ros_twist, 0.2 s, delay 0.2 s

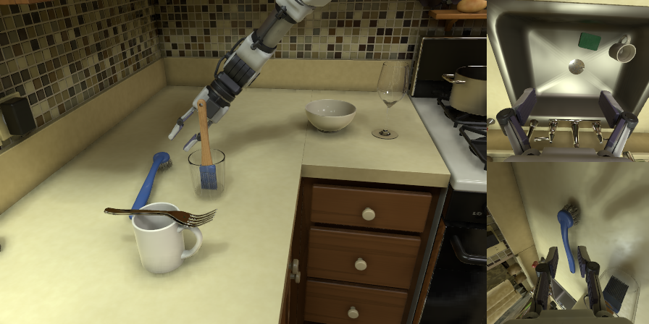R 745 -480 92, 64 26 -72, -73 -8 -68, 32. L 680 248 206, 0 0 -100, 0 100 0, 96. Camera 426 276 461, 20 -86 -48, -98 -20 -3

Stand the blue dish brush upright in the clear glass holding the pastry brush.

right_twist: {linear: {x: 0.013, y: 0.011, z: -0.010}, angular: {x: 0.00, y: -0.03, z: 0.05}}
right_gripper: {position: 0.032}
left_twist: {linear: {x: 0.002, y: 0.000, z: -0.001}, angular: {x: 0.00, y: 0.00, z: 0.00}}
left_gripper: {position: 0.096}
